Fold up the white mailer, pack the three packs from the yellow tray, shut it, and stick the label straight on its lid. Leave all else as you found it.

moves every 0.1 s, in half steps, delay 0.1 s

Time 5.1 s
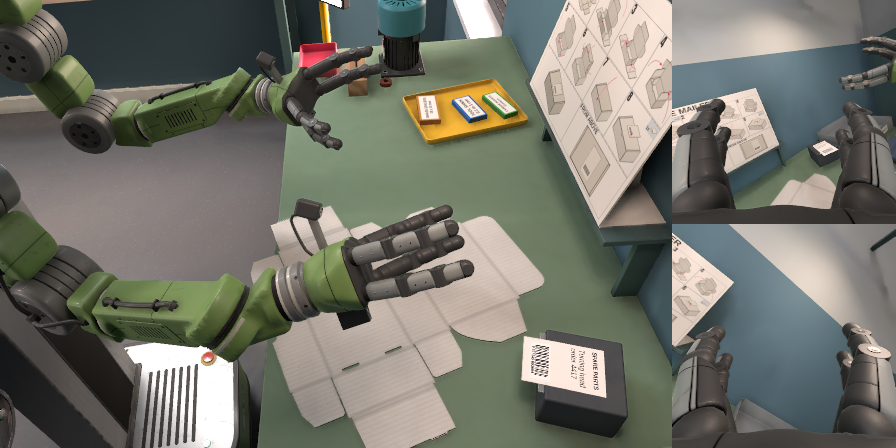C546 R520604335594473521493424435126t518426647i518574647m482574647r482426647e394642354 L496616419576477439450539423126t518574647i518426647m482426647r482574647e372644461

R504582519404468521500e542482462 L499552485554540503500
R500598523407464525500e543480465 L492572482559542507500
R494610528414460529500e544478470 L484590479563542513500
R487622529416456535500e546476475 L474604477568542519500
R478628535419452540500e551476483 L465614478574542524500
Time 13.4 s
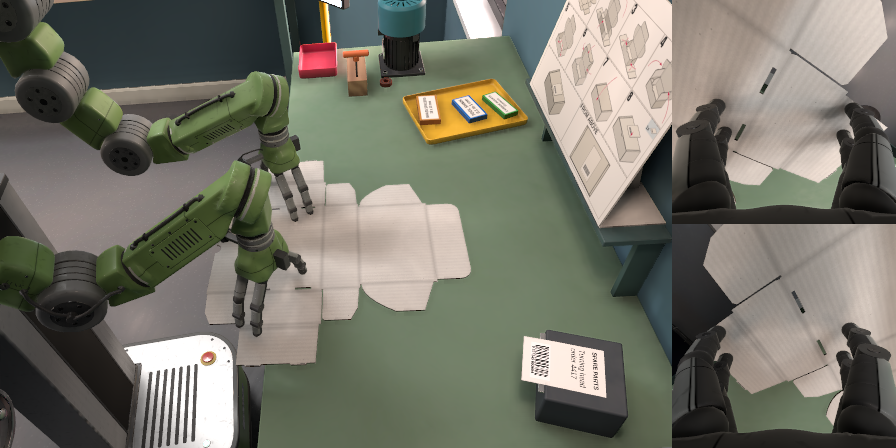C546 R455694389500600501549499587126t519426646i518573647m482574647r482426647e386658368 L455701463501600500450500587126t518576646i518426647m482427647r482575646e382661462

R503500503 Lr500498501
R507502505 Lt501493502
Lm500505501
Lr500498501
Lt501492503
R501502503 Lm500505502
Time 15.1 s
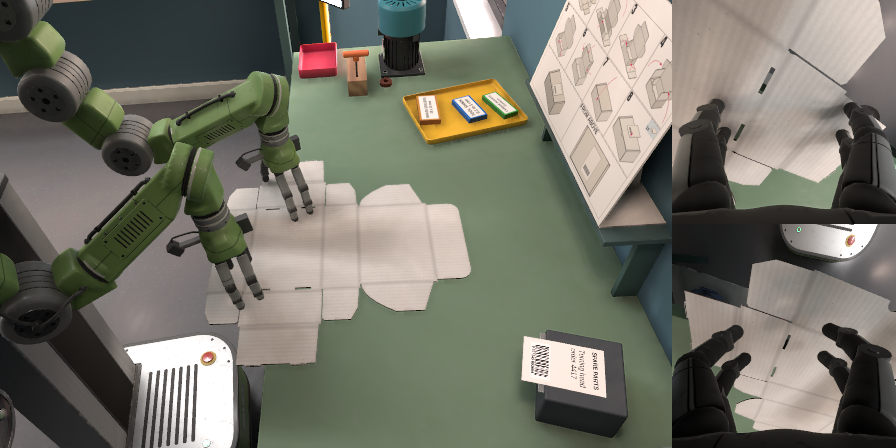C546 R439691398515599496453510587085t519449647i518550647m482549647r482451647e369659361 L455701463501600500450500587126t518575646i518425647m482426647r482574646e382661462

R460500538489420489500t500500499i500498500m500499500r500501500 Li500510503
R465506553487422489500t500504500i500496500m500496500r500503500 Lt501490503
R469514570482424487500t500499500i500508500m500508500r500491500 Li500510503
R475524578480428484500 Li500511503
R483536566486444486500t500499500 Lm500506502r500498502
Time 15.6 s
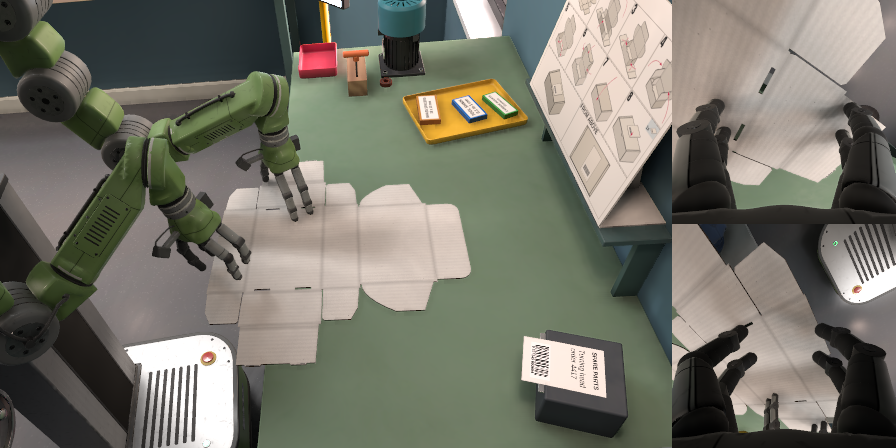C546 R429692411529596499409527532077t519452647i518545647m482545647r482455647e368662356 L455701463501600501450500587126t518575646i518425646m482426647r482574646e382661462

R492546544490464492500 Lt501489504
R507546522495482496500 Lm500506501
R521536508 Li500511504r500497501
R531516503
R533496502 Lt501488504
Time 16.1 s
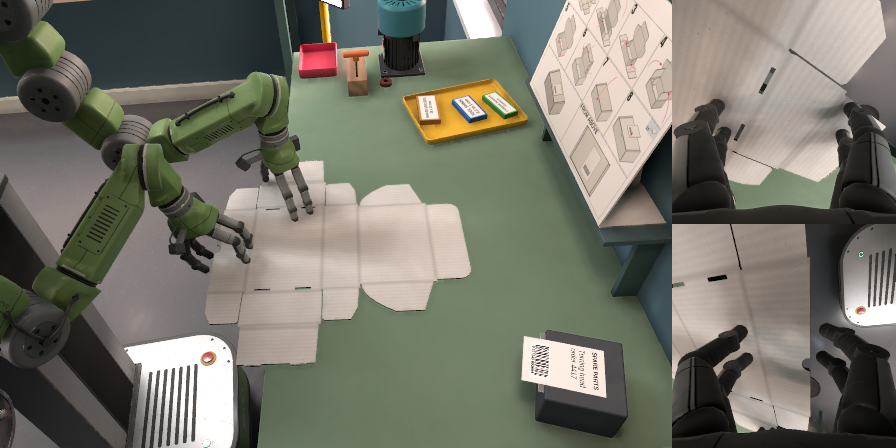C546 R429702419534594500406534508080t519452647i518548647m482548647r482452647e369664357 L455701463501600501450500587126t518575646i518426646m482426646r482574647e382661462

R527476502
R519464501
R516456502 Li500512505
R520454503i500497500m500496500
R527454502i500496500m500495500 Lm500506503
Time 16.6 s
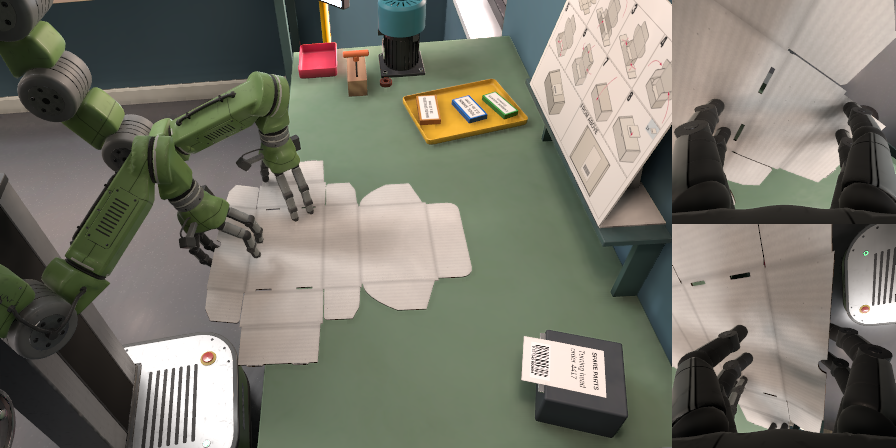C546 R434694419534594500406534509084t519452647i518551647m482552647r482452647e372663362 L455701463501600501450500586126t519574647i518425646m482426646r482574647e382661462

R533458502i500495500m500494500
R542464503i500495500m500493500 Lr500497500
R546470503i500495500m500492500 Lt501488503
R551480502i500495500m500491500
R552488503m500491500 Li500513504r500498501
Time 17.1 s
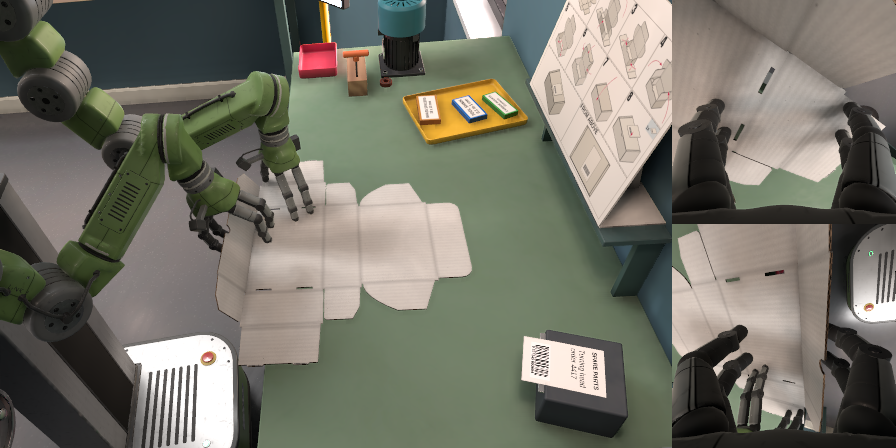C546 R443685419534594500406534508081t519452647i518549647m482552646r482452647e378662369 L455701464501600501450500586126t519574646i518425647m482426647r482573646e382661462

R555498502m500491500
R555508502i500496500m500491500
R553518501m500491500
R549524501i500498500 Lt500487504m500506502
R540528500i500499500 Li500514504
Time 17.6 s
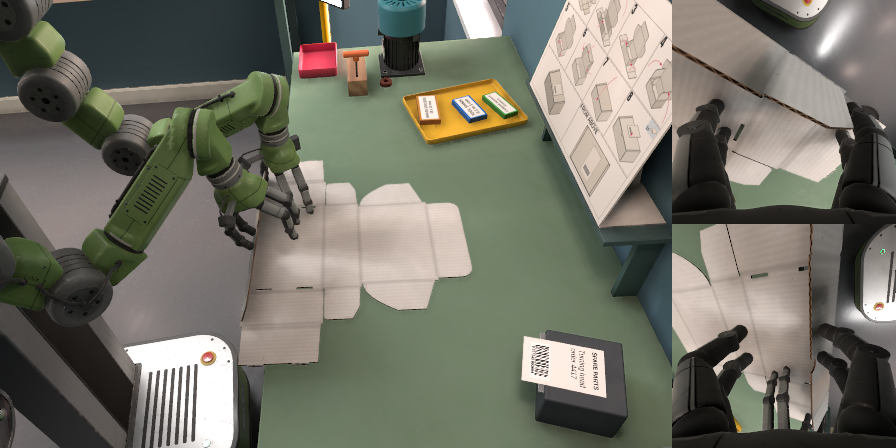C546 R456686419534594500406534509078t519452647i518546646m482548646r482452647e384661374 L455701463501600501450500586126t519575646i518425646m482426647r482574646e382661462

R533528502
R523524502i500499500 Lt500487505
R516522502i500498501 Li500514505
R513522501m500489502
Ri500496502m500488502 Lt501487504
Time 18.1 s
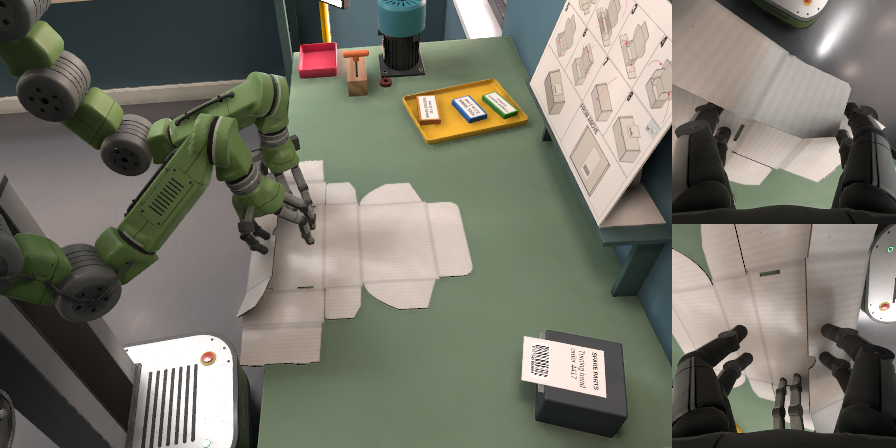C546 R460689419532595501406532508082t519452647i518550645m482551645r482452647e387661375 L455701463501600501449500586126t518574647i518425646m482426647r482573646e382661462

Rm500487502 Li500515505r500499501
R508520501i500495502m500486502
R501514503m500485502
R491506501i500494502 Lt501487504
R478492502m500485502e476508489
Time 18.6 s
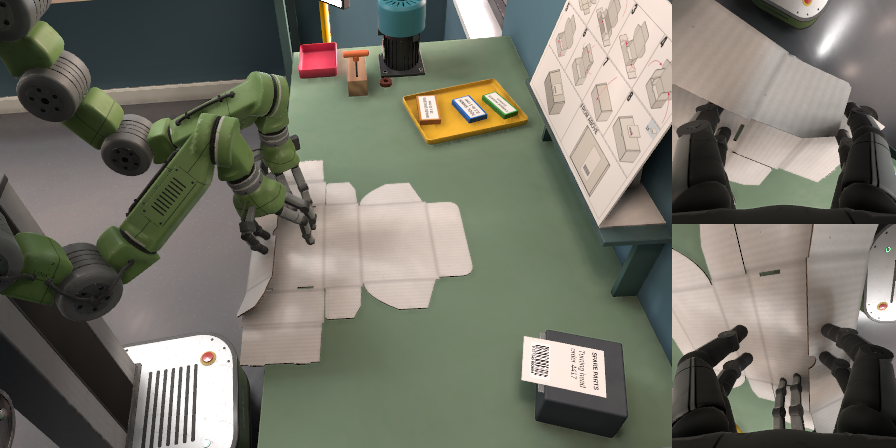C546 R460689419532595501405531508080t519452647i518547646m482549646r482452647e386661374 L455701463501600501449500586126t518574647i518425646m482426647r482574647e382661462

R467480502e476506489 L491532501t501487504
R457476501i500502500e475502486
R450478502i500503499m500495500e472500483 L491530501i500516505
R448484502i500503499m500499499e475502482 L491522501
R452488503i500502499m500501499 L494512500499500502500t501488504
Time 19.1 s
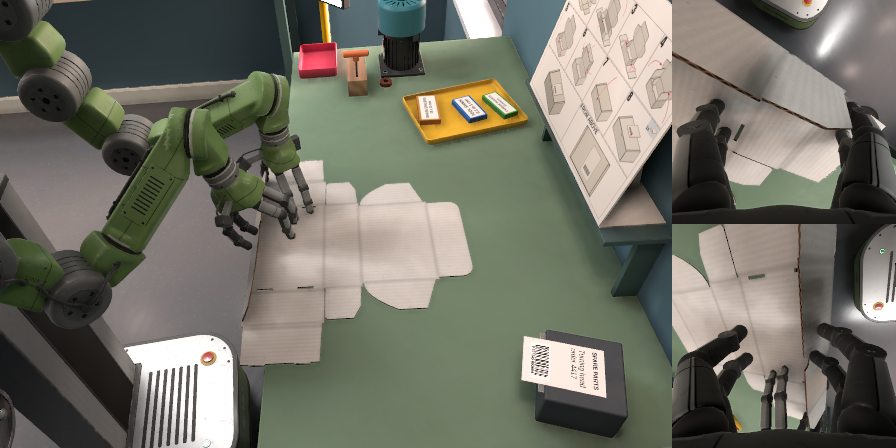C546 R449683419534594500406534509079t519452647i518546647m482539648r482452647e380662371 L455701463501600501449500586126t519574647i518426646m482426647r482574647e382661462

R465480502m500503499 L496498500
R480466501m500505499 L496486499500502500500t500489503
R494464500m500506499 L496484499t500494501i500511503
R498470499m500506500 L499484497t499503499i500504501m500497499r500501500
R500482500m500504500e505486504 L498490499t499509497i500490497m500495498r500501499
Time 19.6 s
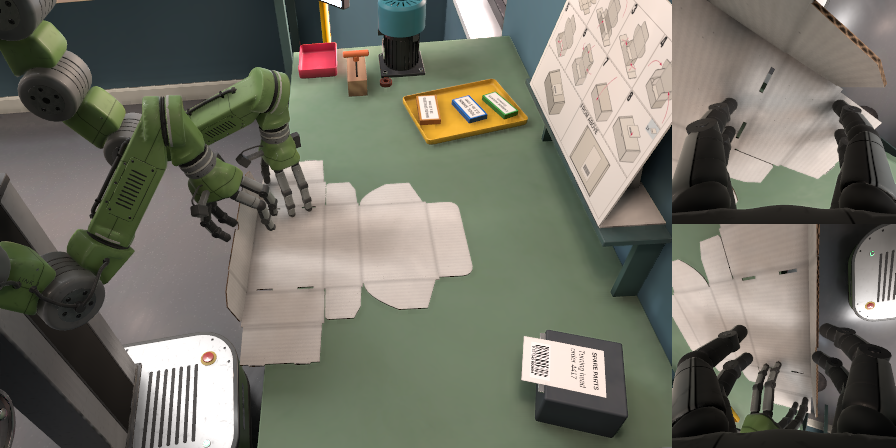C546 R444677419534594500406534509080t519451647i518548646m482545647r482452647e380660371 L455698463500600500450500587107t519563650i518440651m482431648r482573647e382660462

Re502492501 Lt499509497i500487496
R498500499 L498498499t500506498i500488496
Lt500503499
hold
hold
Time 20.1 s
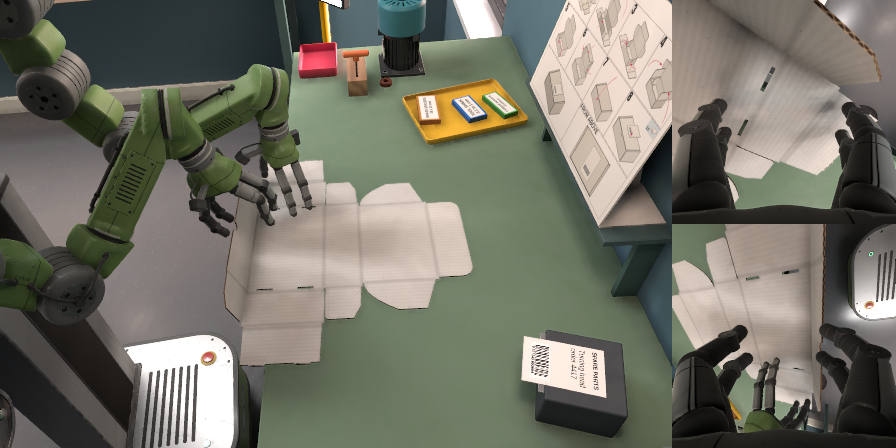C546 R444675419534594500406534509080t519452647i518548646m482547647r482452647e380658371 L455697463500600501450500587126t518574647i518426647m482426647r482574646e382660462

R497500497
R493500495 L499500497
hold
L499500497
hold
hold
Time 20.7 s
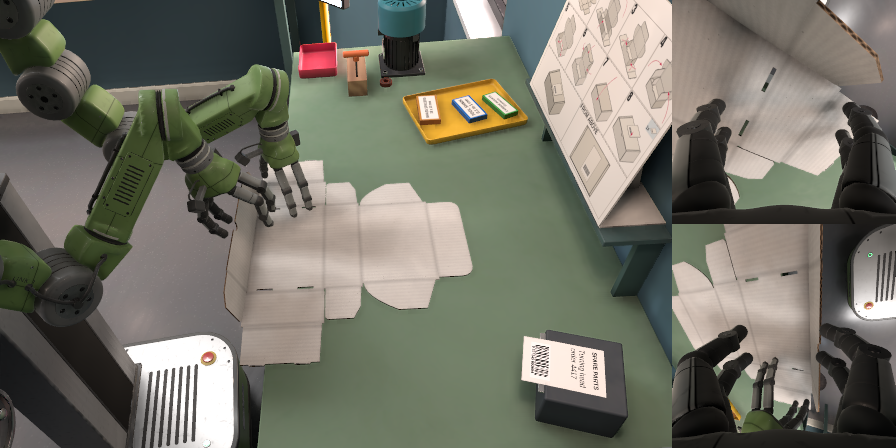C546 R443675419534594500406534509080t519452647i518548646m482547647r482452647e379659370 L455697463500600501450500587126t518574647i518426647m482426647r482574646e382660462

R514498486506504500500t500498500i500502500m500503500r500498500 L499498508500516500500t500497500i500502500m500502500r500497500
R532496472513510499500t500493500i500508500m500508500r500492500e498502489 L499498519500534500500t500492500i500508500m500508500r500492500
R557492451521516495500t500488499i500513500m500513500r500487500e497502484 L502498533500554500500t500488500i500512500m500512500r500488500
R576490435526522493500t500483500i500517500m500516500r500483500 L505498544500572500500t500489500i500511500m500511500r500488500
R588488426531524491500t500483500i500518500m500518500r500482500 L504496551500584500500t500492500i500511500m500510500r500490500
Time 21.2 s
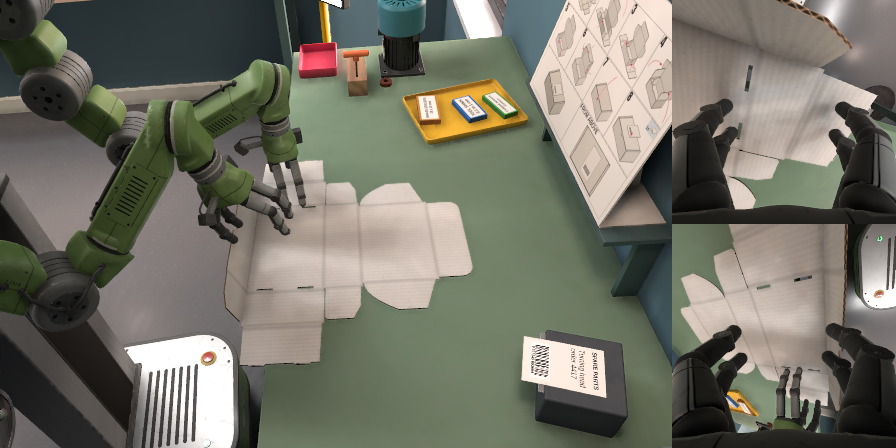C546 R455674410536593509409533524106t519439647i518561647m482560647r482439647e379659368 L456697470500600500485500599107t518561647i518438647m482438647r482561647e384661464

R590486425531526491500t500488500i500513500m500514500r500487500 L504496551500586500500t500495500i500504500m500504500r500495500
R590488425531526491500i500507500 L502498546500586500500t500496500i500504500m500504500r500497500
R592488428531524491500t500498500m500502500r500498500 L500500539502586501500t500499501i500511501m500512501r500488501
R596490438529520492500 L497500525502586501500t500503500i500501500m500501500r500499500
R603494449526516493500 L494502515500588500500t500499500i500499500m500499500
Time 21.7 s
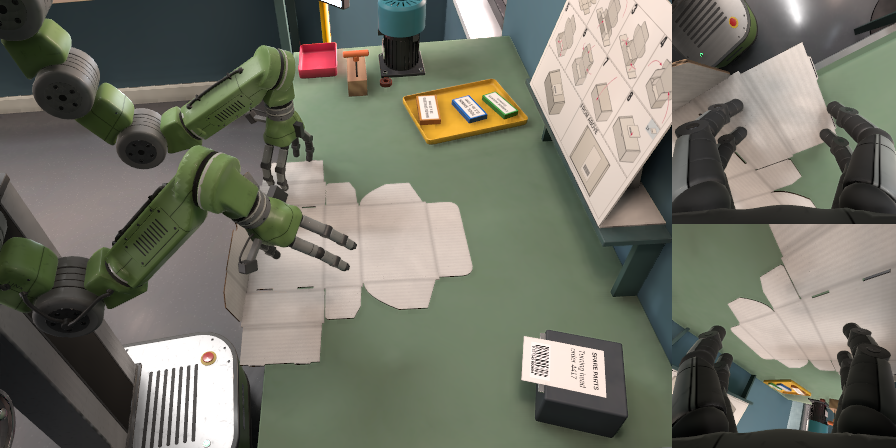C546 R480671392546585526419528551126t519426647i518574647m482574647r482426647e387660366 L457697480500600500560500580092t518557647i518449647m482449647r482551647e386661467

R608498464524508492500 L494506511500588500500t500498499i500496499m500496499
R612500474524504492500 L494506511501584498500
R614500481522502493500 L495508509501570498500
R614500481520502493500 L495512507500554500500
R616500482523502491500e547488490 L497518503502532501500e494492500
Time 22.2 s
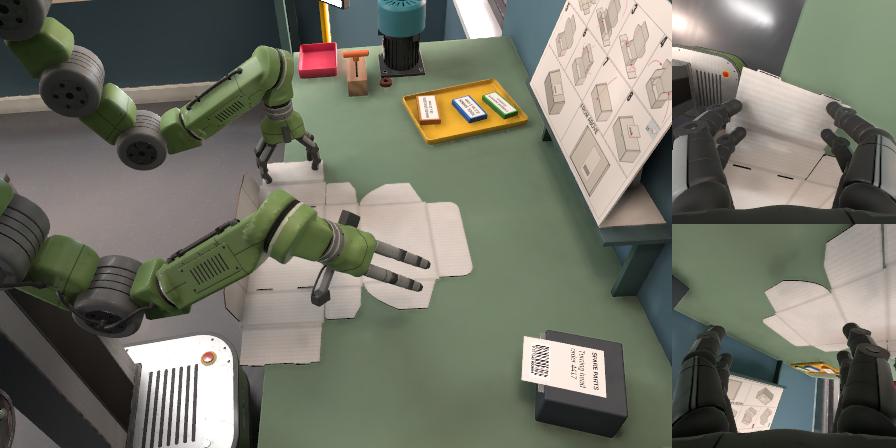C546 R510671385551575541422520559126t519426647i518574647m482574647r482426647e408656362 L456699483500600500597500525094t518555646i518445647m482445647r482555647e385663468

R616500482523502491500e584470481 L496522500500514500500
R614500481521502495500e585458479 L496524500500504500500
R608508485519502496500 L494528500500500500500
R595518493513502494500 L492528499500500496500i500502501
R577528499508502497500 L492528499499500491500i500503501m500502501
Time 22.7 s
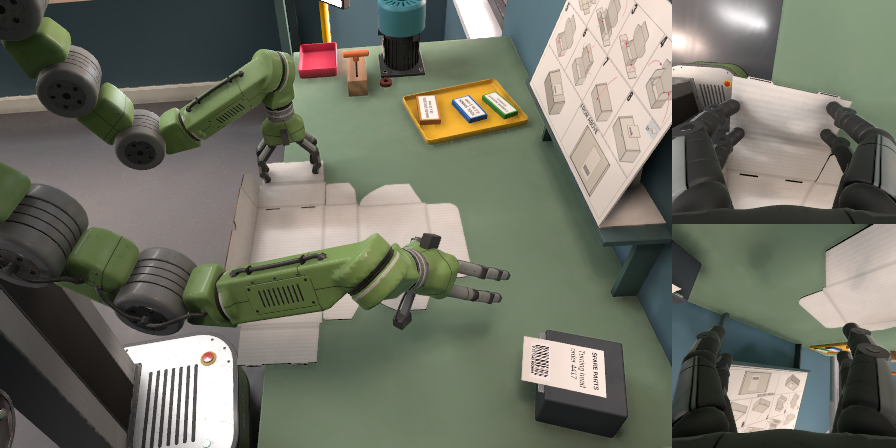C546 R538673380555564553423513563126t519426647i518574647m482574647r482426647e429645357 L457700483502600500598498519096t518555646i518443645m482443645r482554646e385662468

R554538505 L490528498501500485500i500504502m500503502
R540542509 L487526499500500483500m500504502
R524546509 L487528499501500481500i500506503m500505503r500503501
R514546509 L490528498501500481500i500506502m500505502r500503501
R506546513 L492528499500500483500i500506502m500505502
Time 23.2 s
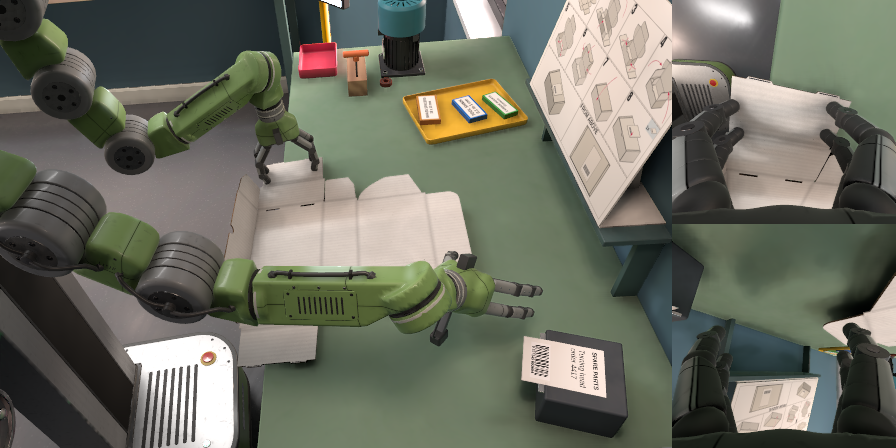C546 R548684380555563554424512564126t519426647i518574647m482574647r482426647e437638356 L456699483515599500597485519096t518555646i518443646m482443646r482554646e377665466

R505542515 L494528500500500483500i500506502m500505502r500503501
R505532527 L496528500501500485500i500506502m500505502
R504520540
R501510549 L500530500i500506502
R499496549 L502532501500500500500i500506502
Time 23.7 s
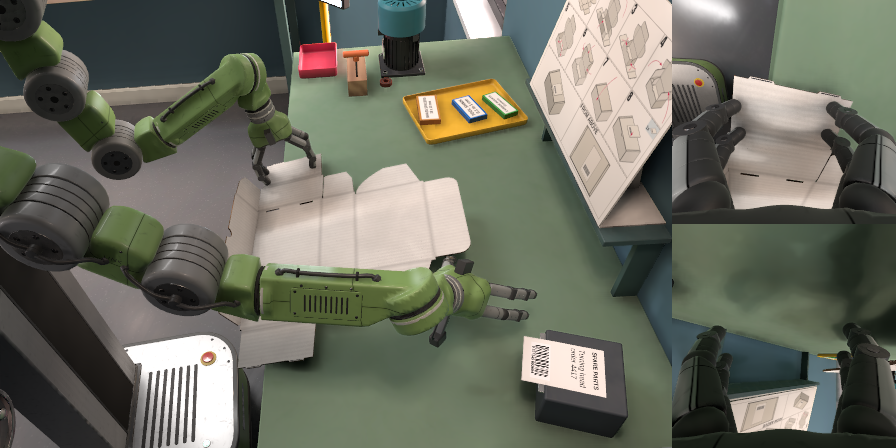C546 R548690387556563554424512564126t519426647i518574647m482574647r482426647e438637360 L455699483523597500596478518095t518555646i518444646m482444646r482555646e372666465

R493478536 L502532501502500507500m500505502
R485462522m500501499 L502534501501500515500i500507502r500502501
R479448511 L503534499501500520500
R474440507501500503500 L503536499500500522500
R468434505500500504500 L500536500500500522500r500501501
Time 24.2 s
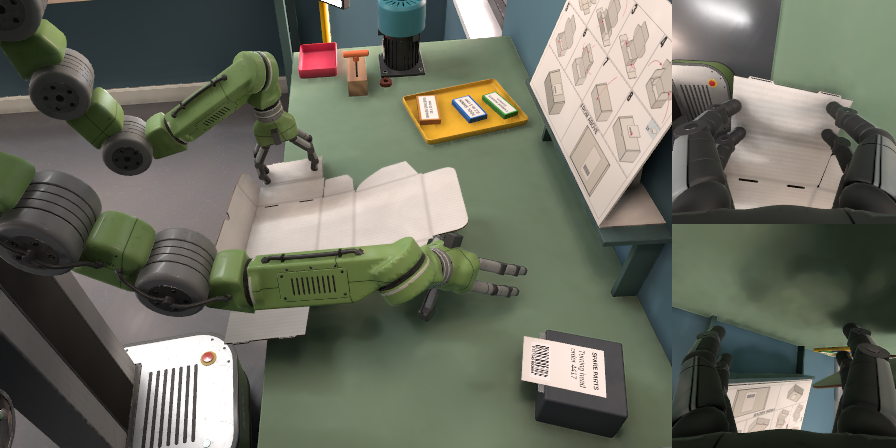C546 R543679392556563554424512564126t519426647i518574647m482573647r482426647e432643362 L456699483509600500598491518095t518555646i518444647m482444647r482555646e380664467

R461430502500500506500m500502499 L498536499500498517500i500508501
R445426503499502508500 L496534500500498511500
R431424502500502511500m500504498
R418426501501504513500m500505498 L491532501501496503500i500510501m500507501
R412434501500508517500m500505498 Lr500503501
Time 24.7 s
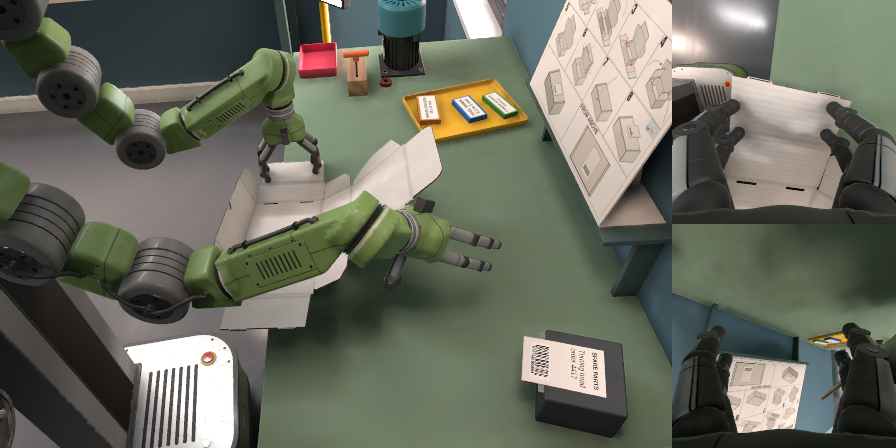C546 R527660391553567552426507567126t519426647i518574647m482573647r482426647e423647362 L457700483501600499599499517096t518555646i518443646m482444647r482555646e386662468

R406444501499510521500m500505498 Lm500507501
R403454502498510523500 Li500510501m500507501
R399464500499510525500i500501499m500501500 Li500511501
R399474502498512527500m500498501 Li500511502m500507502
R404484506496518533500
